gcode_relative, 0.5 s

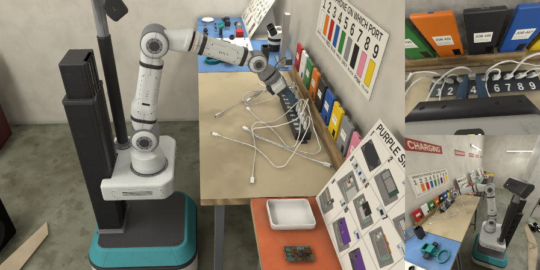R 653 17 72, 70 -1 -71, 0 -100 1, 15. Base. Camera 280 -1175 772, 1 81 -59, 100 -2 -1

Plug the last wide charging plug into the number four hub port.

G91 G1 X0.2 Y0.1 Z-8.7 A0.0 B0.0 C0.0 S0.0
